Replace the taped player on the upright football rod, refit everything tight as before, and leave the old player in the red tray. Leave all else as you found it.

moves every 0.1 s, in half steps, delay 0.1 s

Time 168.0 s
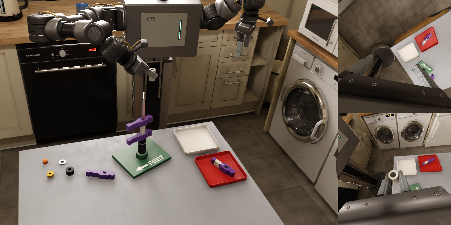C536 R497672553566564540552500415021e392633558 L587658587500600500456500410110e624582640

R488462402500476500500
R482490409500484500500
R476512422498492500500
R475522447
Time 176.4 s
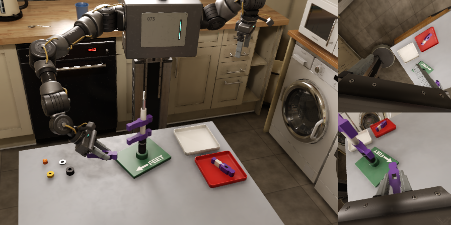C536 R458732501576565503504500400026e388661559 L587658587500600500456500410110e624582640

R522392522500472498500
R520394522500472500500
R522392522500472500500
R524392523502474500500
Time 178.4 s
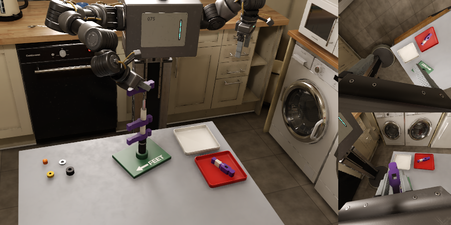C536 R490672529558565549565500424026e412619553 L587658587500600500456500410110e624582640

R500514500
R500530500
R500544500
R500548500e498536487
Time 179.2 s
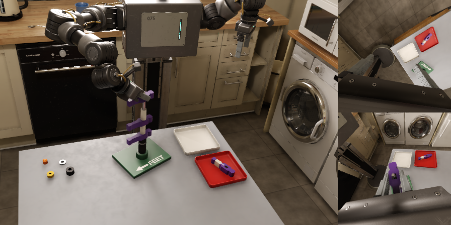C536 R490683529559564550565500424026e411627551 L587658587500600500456500410110e624582640

R500558500
R500550500
R500542500
R500530500
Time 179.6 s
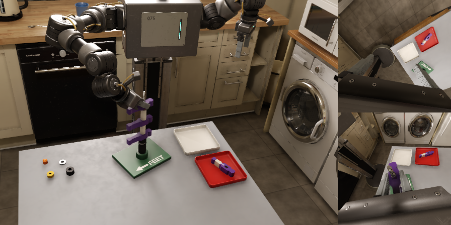C536 R490693529559564550565500424026e411632550 L587658587500600500456500410110e624582640

R500512500
R500504500
R500502500
hold
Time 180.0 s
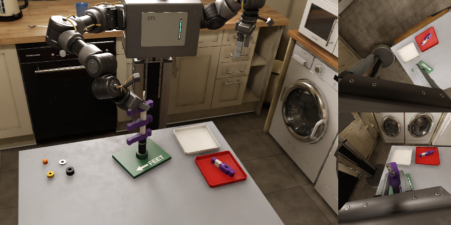C536 R490694529559564549565500424026e411633549 L587658588500600500456500410110e624582640

hold
hold
R500502500500500500524
hold
hold
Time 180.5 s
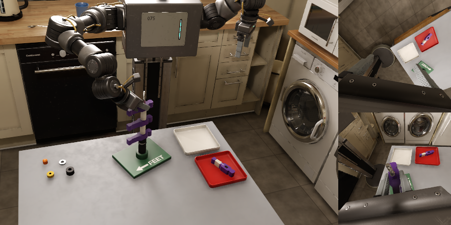C536 R490694529559564549565500424026e411633550 L587658587500600500456500410110e624582640

hold
hold
hold
hold
hold
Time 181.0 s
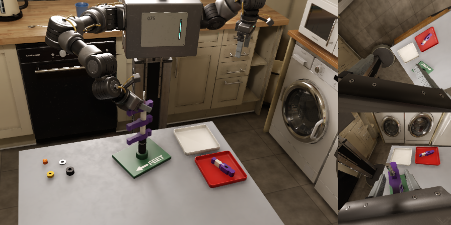C536 R490694529559564549565500424050e411633549 L587658587500600500456500410110e624582640

R488486490
R472470476
R456462463500502502500
R447470456497504506500
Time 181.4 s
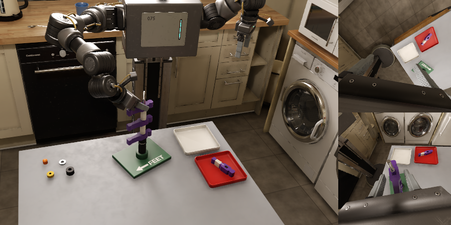C536 R487690525559564549564500424050e411631550 L587658587500600500456500410110e624582640

R440508450493508515500
R434548449489514524500
R429574456486516530500
R423578463486518530500
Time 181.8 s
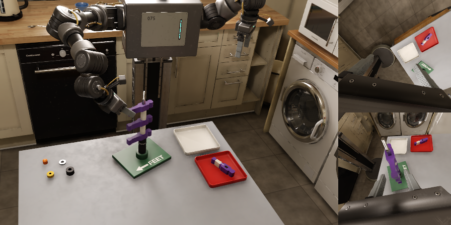C536 R474694515554573541558503419050e414625551 L587658587500600500456500410110e624582640

R420578471486518530500
R417578476486518530500
R417578478486518532500
R416576480486518532500
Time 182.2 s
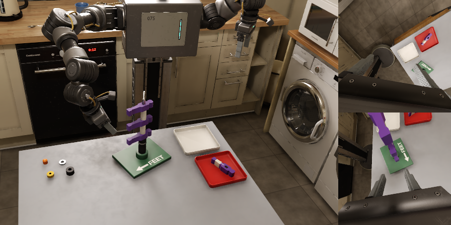C536 R458710510541587528547506412050e410628551 L587658587500600500456500410110e624582640

R414574480484518530500
R414574482484518530500
R414574482484518530500e475540501
R414574482486518530500e480542500
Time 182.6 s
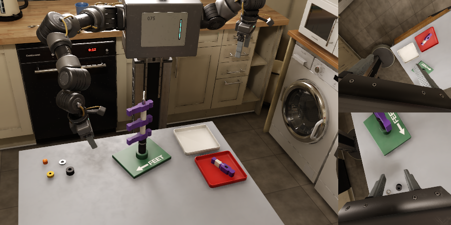C536 R440725505525596514534505406050e404632552 L587658587500600500456500410110e624582640

R412574481486518530500e477548502
R418570483486516530500e484546501
R433570487489514524500
R455566492491510517500
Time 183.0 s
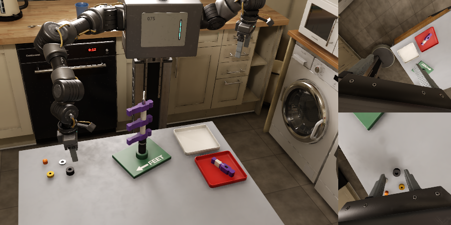C536 R423740502505600503522502402050e400641552 L587658587500600500456500410110e624582640

R476550496
R492532499
hold
R500504500
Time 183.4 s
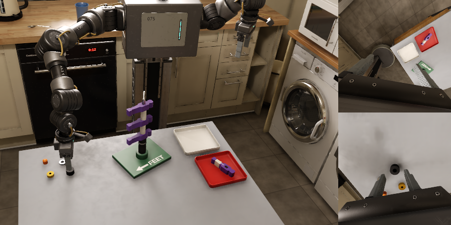C536 R419750501500600500519500402050e400648552 L587658587500600500456500410110e624582640

hold
hold
R500516500
R502534500
R502546500
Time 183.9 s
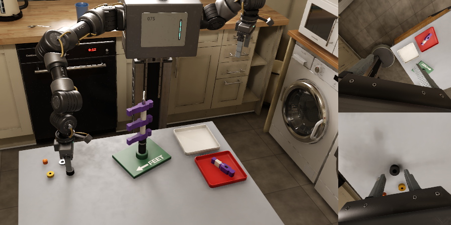C536 R419752501500600500519500402050e401649552 L587658587500600500456500410110e624582640

R502544498500500502500
R500536500
R500524500
R500510500
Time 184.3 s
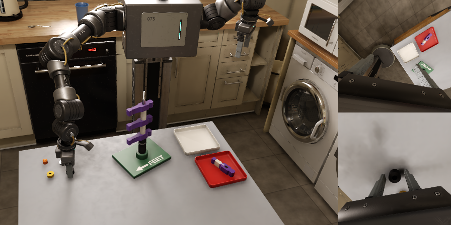C536 R419760501500600500519500402050e404655550 L587658587500600500456500410110e624582640

hold
hold
R500500500500500500460
R500500500500500500460
R500500500500500500460
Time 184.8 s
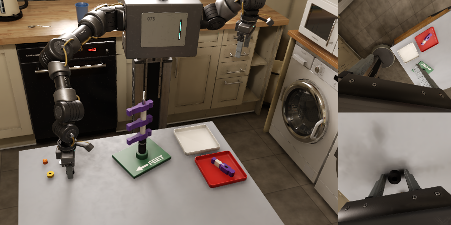C536 R419761501500600500519500402050e404656550 L587658587500600500456500410110e624582640

R500500502500500500460
R500500502500500500467
hold
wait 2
R500478500
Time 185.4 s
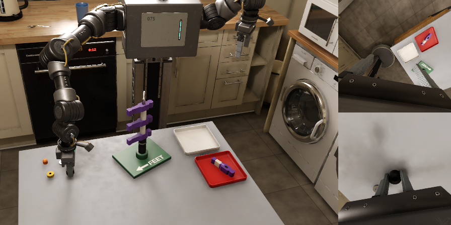C536 R419761501500600500519500402030e404656550 L587658587500600500456500410110e624582640

R500454500
R508434501500498500500
R517426507500494500500
R534416515500486500500
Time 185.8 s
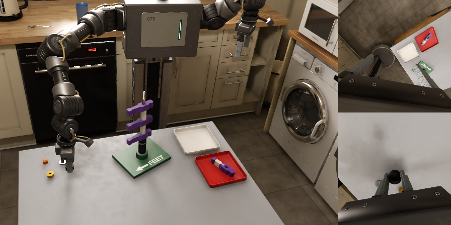C536 R419753501500600500519500402030e402651551 L587658587500600500456500410110e624582640

R549412523500480500500
R558412527502476500500
R560412528502474500500
R562412526502474500500
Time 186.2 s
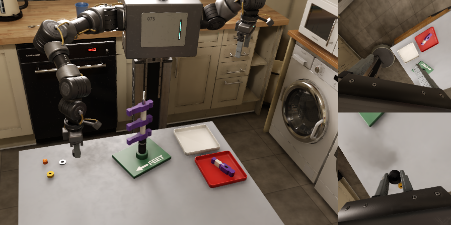C536 R428736505500600499531500405030e400638553 L587658587500600500456500410110e624582640

R560412528502476500500
R560412528502476500500
R560412526500476500500
R562414526500474498500
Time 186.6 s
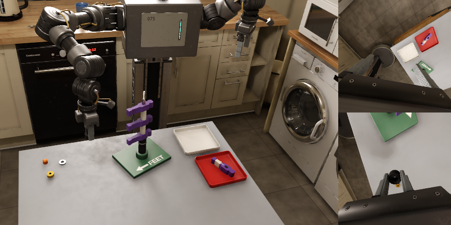C536 R440718511499600500547500412030e403626554 L587658587500600500456500410110e624582640

R562414526500474498500
R565416524502476500500
R567416523502476500500e550430514
R567418523500476500500e557422521
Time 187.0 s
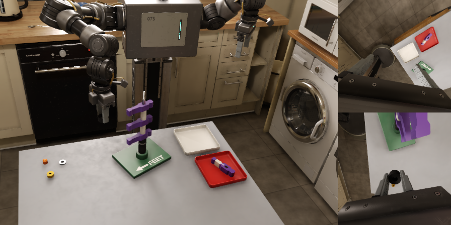C536 R453700516500600500562500422030e409615556 L587658587500600500456500410110e624582640

R569416523500474500500
R569418523500474500500
R571418522500476500500e564436528
R573422522500476500500e569436531
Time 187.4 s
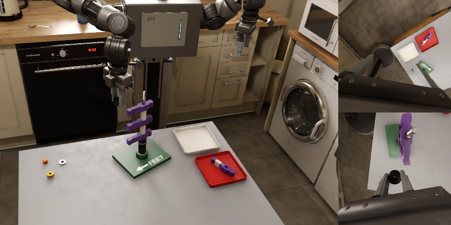C536 R467684520500600500575500434030e420601560 L587658587500600500456500410110e624582640

R575430522500476500500e570448529
R573466524500484500500
R567500523500492500500
R548518517
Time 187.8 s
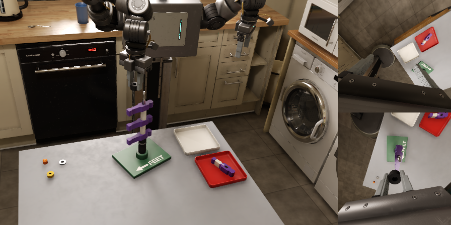C536 R482671525499600499584500446030e434591566 L588658588500600500456500410110e624582640

R527516509
hold
R502502502
R500500502
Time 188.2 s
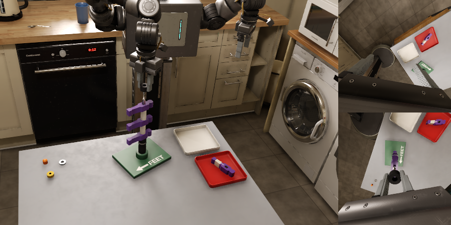C536 R489673527499600500585500447030e438592564 L587658587500600500456500410110e624582640

hold
hold
hold
hold
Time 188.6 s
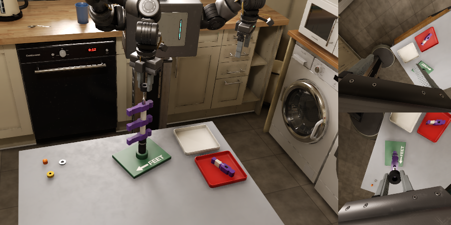C536 R489673528499600499585500447030e438592564 L587658587500600500456500410110e624582640

R498500500
hold
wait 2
R498512500
R498526502
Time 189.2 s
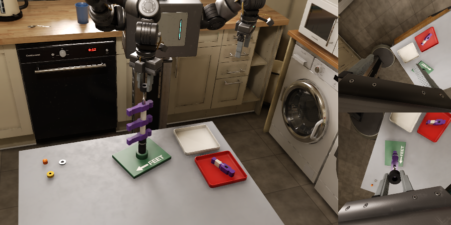C536 R489674527500600499585500447030e438592564 L587658587500600500456500410110e624582640

R498538502
R500540500
R500540500
R500536500
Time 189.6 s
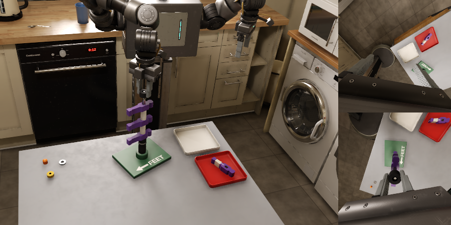C536 R489681528499600500585500447030e437596562 L587658587500600500456500410110e624582640

R500532500
R500528500
R500536500
R498542500
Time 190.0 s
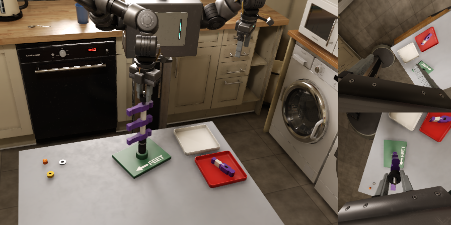C536 R489686528500600499585499447029e437599559 L587658588500600500456500410110e624582640

R498540500
R498532500
R498516500
R498510500502500500500
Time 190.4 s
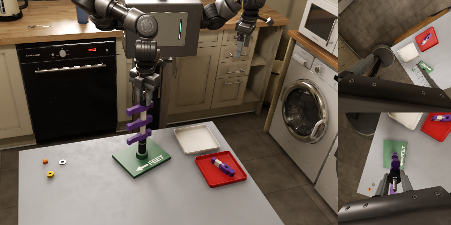C536 R489690528500600499585499448029e437601558 L587658588500600500456500410110e624582640

R498504500
R498502500
R498500500502500500500
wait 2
R498500500502500500521
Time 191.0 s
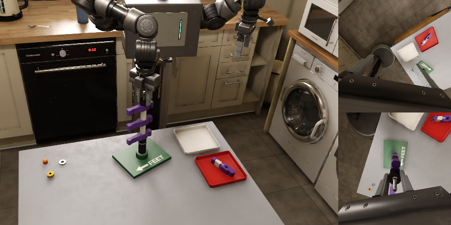C536 R489690528500600499585500448029e437601558 L587658587500600500456500410110e624582640

hold
hold
hold
hold
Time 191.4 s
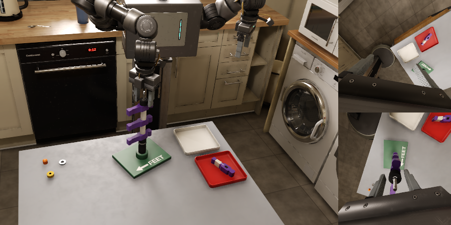C536 R489690528500600500585500448050e437602558 L587658587500600500456500410110e624582640

hold
hold
R500478500
R498454500
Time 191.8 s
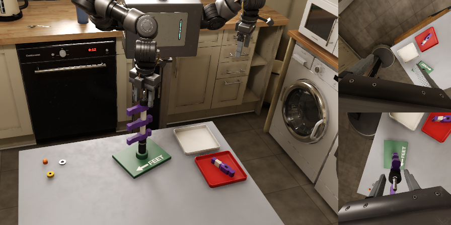C536 R489690528500600500585500448050e437602558 L587658587500600500456500410110e624582640

R489434496500506500500
R476438489500510500500
R448476474500522500500
R423522463500530500500
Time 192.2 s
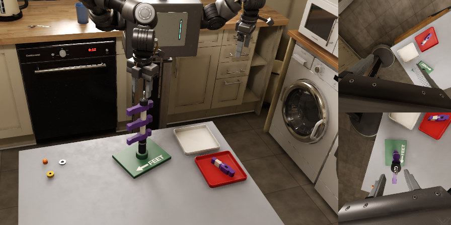C536 R486678526500600500583500444050e435596562 L588658588500600500456500410110e624582640

R409550454500536500500
R409554454500536500500
R410554461500536500500
R413554467500534500500
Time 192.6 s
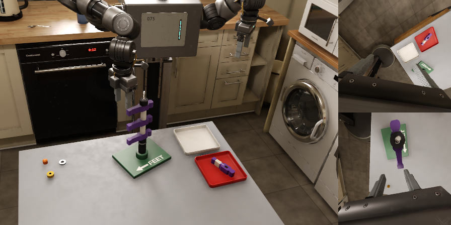C536 R468687517500600501566500425050e424601559 L587658587500600500456500410110e624582640

R416558472500530502500
R415564476498526502500
R416570482498524500500
R416572490500522500500
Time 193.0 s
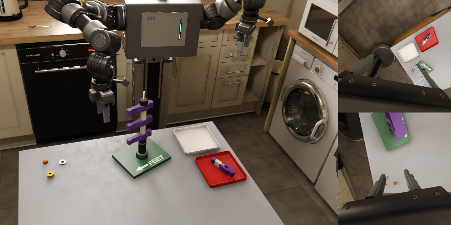C536 R450699512500600500549500413050e413610557 L587658587500600500456500410110e624582640

R419574497500518500500e439556499
R422576502500516500500
R424580506500514500500e440564505
R425582508500512500500e441566509
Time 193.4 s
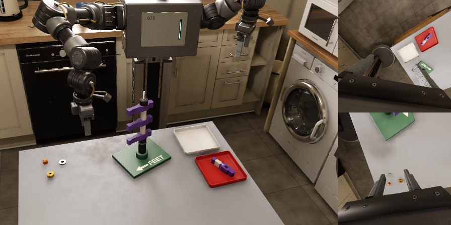C536 R434715511500600501537501407050e401621557 L587658587500600500456500410110e624582640

R425580508498510500500
R425580510498512500500e448564515
R427580511500512500500e454562516
R429580511500510500500e463556515
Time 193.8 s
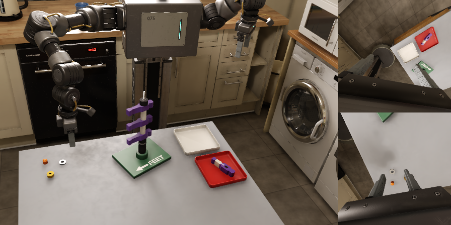C536 R418732513500600500530500404050e389634559 L587658587500600500456500410110e624582640

R444578508500508500500e476550510
R460570505500506502500
R481552503
R494532501
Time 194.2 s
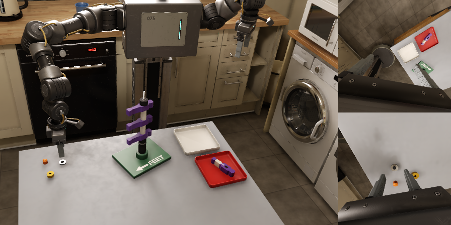C536 R408747514500600501525501403050e384645561 L587658587500600500456500410110e624582640

R500514500498500500500
hold
hold
hold
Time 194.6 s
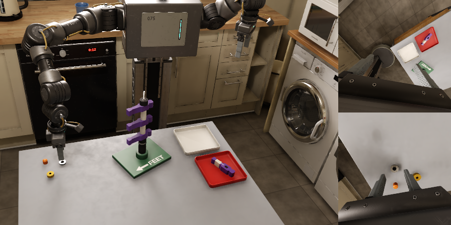C536 R407750514500600500524500403050e384647561 L587658587500600500456500410110e624582640

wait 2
R502498502
hold
R502500500
hold
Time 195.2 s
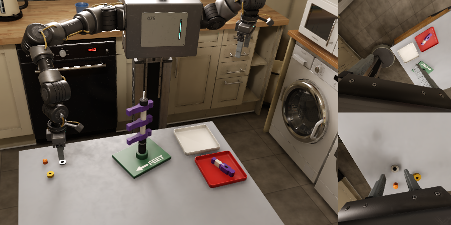C536 R408750514500600500524500403050e384647561 L587658587500600500456500410110e624582640

hold
R500516500
R500534500
R498546502
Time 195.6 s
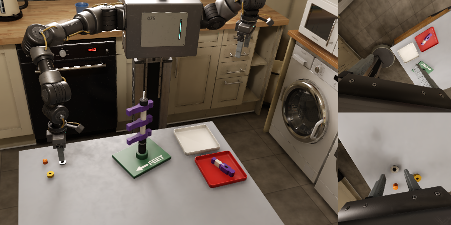C536 R408752514500600500524500403050e384648560 L587658587500600500456500410110e624582640

R500546500
R500536500
R500524500
hold
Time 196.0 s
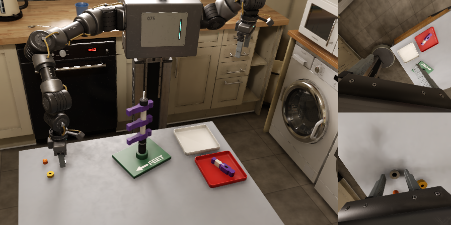C536 R408760514500600500524500403050e386653559 L587658587500600500456500410110e624582640

R500504500
hold
R500500500500500500460
R500498500500500500460
R500498500500500500460
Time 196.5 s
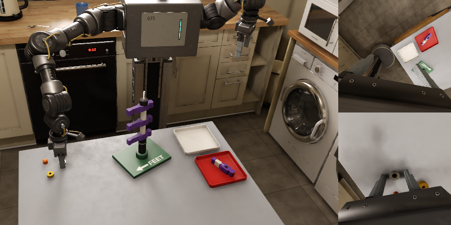C536 R408761514500600500524500403047e387654559 L587658587500600500456500410110e624582640

R500500500500500500460
hold
hold
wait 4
R500478500
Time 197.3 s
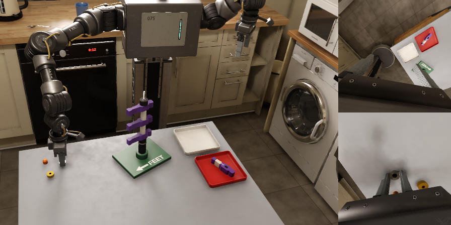C536 R408761514500600500524500403026e387654559 L587658587500600500456500410110e624582640

R502454500
R512432502500498500500
R523422506500494500500
R545416508500486500500
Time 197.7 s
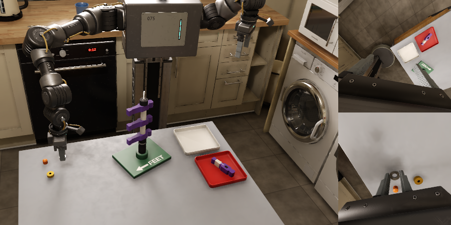C536 R409751514500600500525500403026e385650560 L587658587500600500456500410110e624582640

R561416509502480500500
R573416510502478500500
R577414510502476500500
R575416514500476500500e534440490
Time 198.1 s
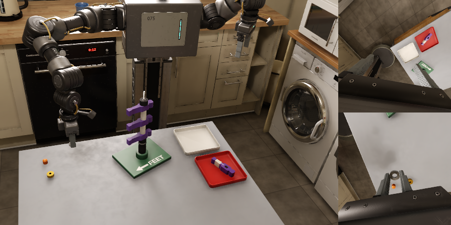C536 R422734516500600500538500408026e387640560 L587658587500600500456500410110e624582640

R575416514500476500500e536442491
R573416512500478500500
R573416512502478500500
R575416512502478498500
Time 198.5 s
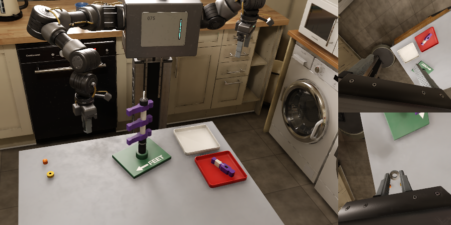C536 R437717519500600499553500415026e393628558 L587658587500600500456500410110e624582640

R577416512502476498500e555430500
R575416512500476500500e560424503
R575416512500478500500e562428508
R575416512500478500500e565428512
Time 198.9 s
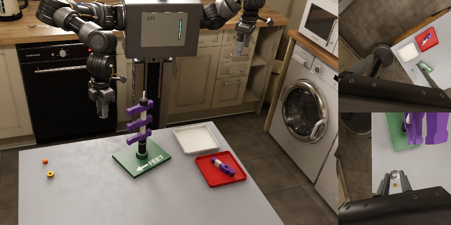C536 R452700521500600500566500425026e404615558 L587658587500600500456500410110e624582640

R573418512500476500500e566430516
R573416512500476500500
R573418512500478500500e569440521
R575418512500478500500e574436528
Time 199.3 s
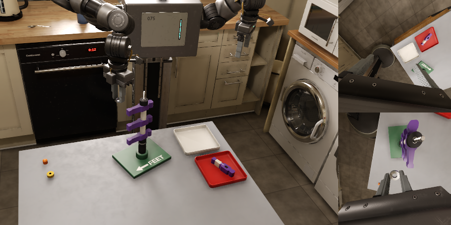C536 R467683524500600500578500437026e417601561 L587658587500600500456500410110e624582640

R577424512500478500500e576444529
R577458512500484500500
R573496512500492500500
R553516508
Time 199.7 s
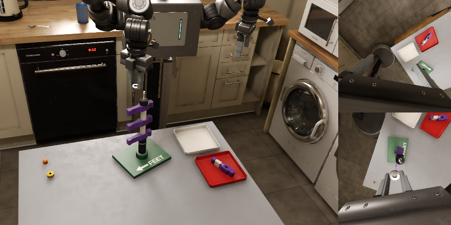C536 R483671527499600500585501448026e432591565 L588658588500600500456500410110e624582640

R532516504500498498500
R512510502
hold
hold
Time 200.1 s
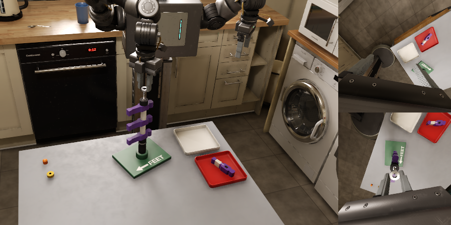C536 R489674527500600500586500448026e438593564 L587658587500600500456500410110e624582640

R500498500
hold
hold
hold
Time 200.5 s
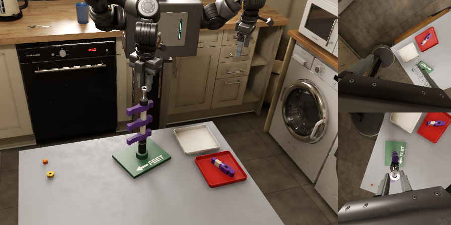C536 R489674527500600500586500448026e438593564 L587658587500600500456500410110e624582640

R500514500
R500530500
R500544500
R500546498
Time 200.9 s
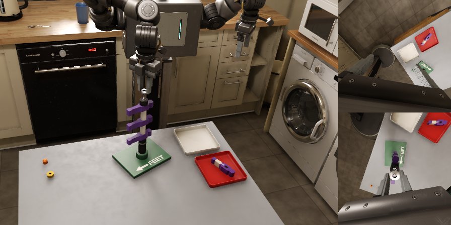C536 R489677527500600500586500448026e438594563 L587658587500600500456500410110e624582640

R500540500
R500528502
R500514502
hold
